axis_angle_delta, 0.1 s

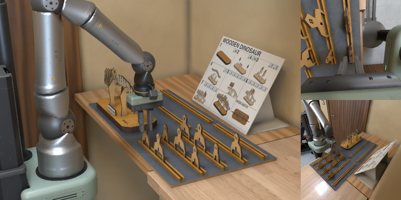R 331 -25 86, 0 0 -100, -100 1 0, 18. Base. Camera -283 -1441 750, 38 86 -34, 91 -42 -3

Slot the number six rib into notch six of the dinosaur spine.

position: 0.0 0.0 0.0; rotation: -0.10 0.06 0.99 0.1; gripper: 0.0
base: 0.0 0.0 0.0
